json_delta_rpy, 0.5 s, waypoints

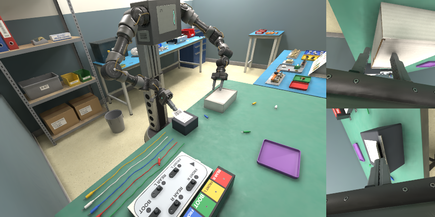R 434 -377 101, 81 -13 -57, -56 9 -82, 0. L 523 41 79, 12 -63 -77, 98 -3 18, 45. Base. Camera 941 -1016 645, -58 61 -54, 77 63 -11

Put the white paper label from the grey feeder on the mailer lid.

{"right": {"position": {"x": 18.7, "y": 82.8, "z": 73.5}, "rotation": {"roll": 0.2, "pitch": 0.3, "yaw": 1.5}, "grip": 0.01}, "left": {"position": {"x": -0.1, "y": 0.6, "z": -3.8}, "rotation": {"roll": 0.4, "pitch": 0.5, "yaw": 0.0}, "grip": 0.40}}
